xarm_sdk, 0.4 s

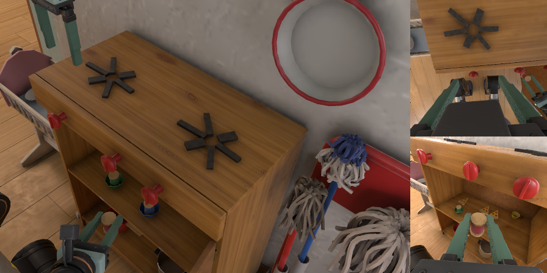R 289 -289 596, 81 46 -38, 50 -87 1, 30. L 408 -47 838, 0 0 -100, 0 -100 0, 80. Camera 58 -686 1283, 57 42 -71, 64 -77 6
right.set_servo_cartesian([288.7, -289.5, 596.4, 177.7, -67.9, 31.9])
right.set_gripper_position(324)
left.set_servo_cartesian([408.4, -46.7, 837.5, -180.0, 0.0, 0.1])
left.set_gripper_position(850)

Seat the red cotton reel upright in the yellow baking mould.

right.set_servo_cartesian([288.7, -289.5, 563.2, 177.7, -67.9, 31.9])
right.set_gripper_position(2)
left.set_servo_cartesian([408.5, -46.7, 803.6, -180.0, 0.0, 0.1])
